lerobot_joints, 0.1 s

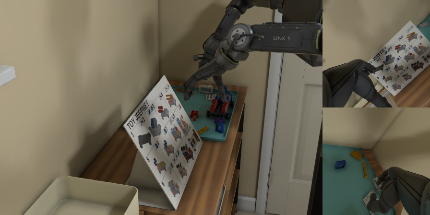R joints 77 81 -121 118 36 -81 143, 336 -460 899, 1 0 -100, 9 -100 0, 14, tips 15 21 90, 14 58 91, 5 36 63, -8 34 55, -18 32 50. L joints 119 73 -121 122 78 -49 28, 483 258 1118, 0 0 -100, -91 42 0, 81, tips 13 10 103, 18 -89 104, 3 -90 105, -11 -90 102, -24 -88 86. Torso joints 831. Base. Camera 721 1302 1570, -10 -91 -41, -99 11 -1
{"right_j1.pos": 76.6, "right_j2.pos": 81.3, "right_j3.pos": -120.8, "right_j4.pos": 118.1, "right_j5.pos": 35.8, "right_j6.pos": -80.6, "right_j7.pos": 142.9, "right_grip.pos": 17, "right_thumb_x.pos": 14.6, "right_thumb_y.pos": 20.8, "right_thumb_z.pos": 90.2, "right_index_x.pos": 14.4, "right_index_y.pos": 58.0, "right_index_z.pos": 91.0, "right_middle_x.pos": 5.2, "right_middle_y.pos": 36.5, "right_middle_z.pos": 62.6, "right_ring_x.pos": -8.1, "right_ring_y.pos": 34.1, "right_ring_z.pos": 55.3, "right_little_x.pos": -17.7, "right_little_y.pos": 32.4, "right_little_z.pos": 49.7, "left_j1.pos": 118.5, "left_j2.pos": 73.4, "left_j3.pos": -121.3, "left_j4.pos": 121.5, "left_j5.pos": 78.3, "left_j6.pos": -48.6, "left_j7.pos": 27.7, "left_grip.pos": 100, "left_thumb_x.pos": 12.7, "left_thumb_y.pos": 10.4, "left_thumb_z.pos": 103.3, "left_index_x.pos": 17.7, "left_index_y.pos": -89.0, "left_index_z.pos": 104.2, "left_middle_x.pos": 3.3, "left_middle_y.pos": -89.6, "left_middle_z.pos": 105.2, "left_ring_x.pos": -10.5, "left_ring_y.pos": -90.1, "left_ring_z.pos": 102.1, "left_little_x.pos": -23.6, "left_little_y.pos": -87.9, "left_little_z.pos": 85.7, "t1.pos": 830.6, "forward.pos": 0.0, "left.pos": 0.0, "turn_left.pos": 0.0}

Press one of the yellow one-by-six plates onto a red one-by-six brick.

{"right_j1.pos": 77.3, "right_j2.pos": 79.3, "right_j3.pos": -118.3, "right_j4.pos": 109.5, "right_j5.pos": 44.8, "right_j6.pos": -81.2, "right_j7.pos": 144.7, "right_grip.pos": 19, "right_thumb_x.pos": 14.4, "right_thumb_y.pos": 20.0, "right_thumb_z.pos": 90.8, "right_index_x.pos": 14.3, "right_index_y.pos": 58.7, "right_index_z.pos": 91.2, "right_middle_x.pos": 5.2, "right_middle_y.pos": 36.5, "right_middle_z.pos": 62.8, "right_ring_x.pos": -8.1, "right_ring_y.pos": 34.5, "right_ring_z.pos": 55.1, "right_little_x.pos": -17.5, "right_little_y.pos": 32.3, "right_little_z.pos": 49.7, "left_j1.pos": 118.5, "left_j2.pos": 73.4, "left_j3.pos": -121.3, "left_j4.pos": 121.5, "left_j5.pos": 78.3, "left_j6.pos": -48.6, "left_j7.pos": 27.6, "left_grip.pos": 100, "left_thumb_x.pos": 12.7, "left_thumb_y.pos": 10.3, "left_thumb_z.pos": 103.3, "left_index_x.pos": 17.7, "left_index_y.pos": -89.0, "left_index_z.pos": 104.2, "left_middle_x.pos": 3.3, "left_middle_y.pos": -89.6, "left_middle_z.pos": 105.2, "left_ring_x.pos": -10.5, "left_ring_y.pos": -90.1, "left_ring_z.pos": 102.1, "left_little_x.pos": -23.6, "left_little_y.pos": -87.9, "left_little_z.pos": 85.7, "t1.pos": 830.6, "forward.pos": 0.0, "left.pos": -0.1, "turn_left.pos": 0.0}
